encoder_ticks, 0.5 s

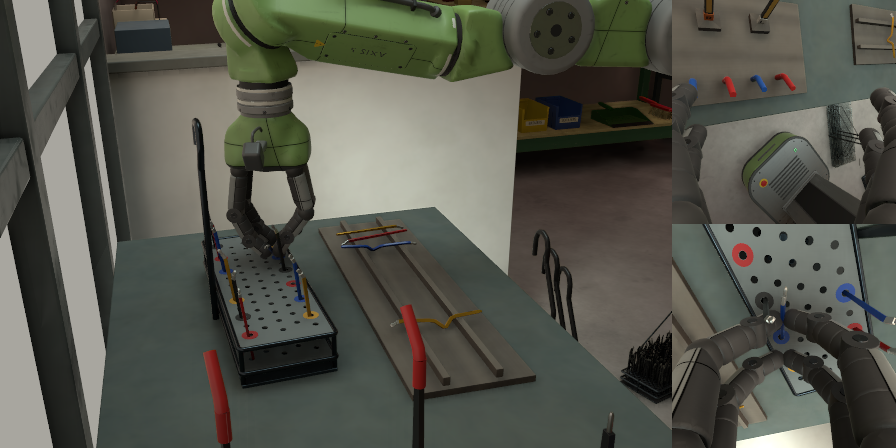R joints 33 42 41 20 46 -127 61, 578 -519 68, 0 0 -100, 66 -75 0, 0, tips 18 -8 147, 18 7 147, -18 6 147, -18 -7 146. L joints -2 36 6 90 152 157 -168, 602 37 140, 11 -58 -81, -59 -69 41, 126, tips 18 74 147, 18 -74 147, -18 -74 147, -18 74 147. Torso joints 659. Base. Camera 1067 92 394, -65 -67 -37, -71 70 -3
2424,2520,2513,2272,2566,598,2740,0,18,-8,147,18,7,147,-18,6,147,-18,-7,146,2029,2460,2112,3073,3775,3835,142,126,18,74,147,18,-74,147,-18,-74,147,-18,74,147,659,0,0,2048

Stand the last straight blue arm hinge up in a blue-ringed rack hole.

2462,2484,2557,2277,2650,608,2728,0,18,-5,145,18,3,145,-18,3,145,-18,-4,145,2029,2460,2112,3073,3775,3836,142,126,18,74,147,18,-74,147,-18,-74,147,-18,74,147,659,0,0,2048
